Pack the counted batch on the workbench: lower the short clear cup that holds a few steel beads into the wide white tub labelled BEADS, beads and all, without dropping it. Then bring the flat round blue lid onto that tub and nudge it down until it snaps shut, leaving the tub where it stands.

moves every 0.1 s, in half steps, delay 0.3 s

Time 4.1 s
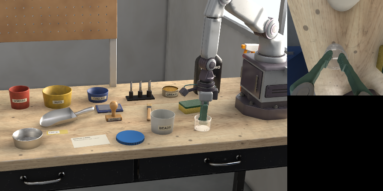C521 R557675635500600500505500600017

R448428494
R424448492500502500500
R408472490
R401490491
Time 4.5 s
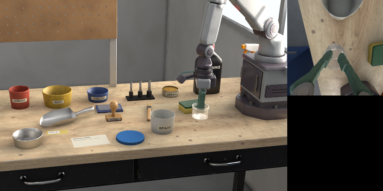C521 R553662634500600500506500600017

R404498491500502500500
R418502492
R434502494
R455502496
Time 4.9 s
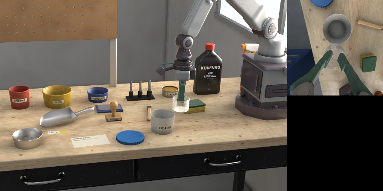C521 R531656632500600500508500600017

R472502496
R487500498
hold
R500500500
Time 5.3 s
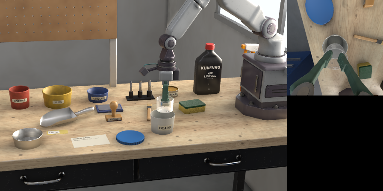C521 R521656631501600500508500600017

hold
hold
R500512500
R500528500
R500544500
